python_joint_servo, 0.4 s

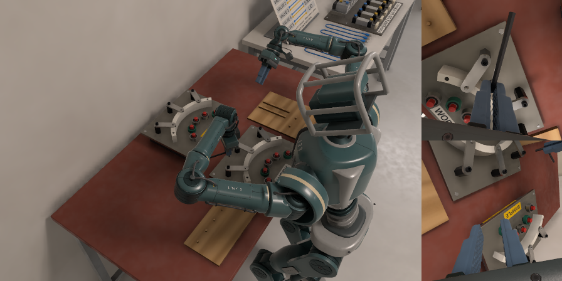R joints 111 67 -102 90 -40 79 22, 462 -264 207, 0 71 -70, 1 70 71, 24. L joints 106 37 -92 116 -76 85 -46, 383 86 140, 3 -11 -99, 82 -57 8, 5. Torso joints 381. Base. Camera -160 873 1239, 42 -53 -74, -80 -59 -3
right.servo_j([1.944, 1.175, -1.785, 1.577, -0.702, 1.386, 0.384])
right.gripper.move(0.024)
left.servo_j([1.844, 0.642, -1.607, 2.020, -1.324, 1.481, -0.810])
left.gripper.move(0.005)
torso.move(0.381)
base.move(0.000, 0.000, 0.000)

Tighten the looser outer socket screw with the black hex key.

right.servo_j([1.934, 1.203, -1.773, 1.503, -0.706, 1.469, 0.321])
left.servo_j([1.835, 0.600, -1.667, 2.011, -1.350, 1.529, -0.709])
left.gripper.move(0.000)
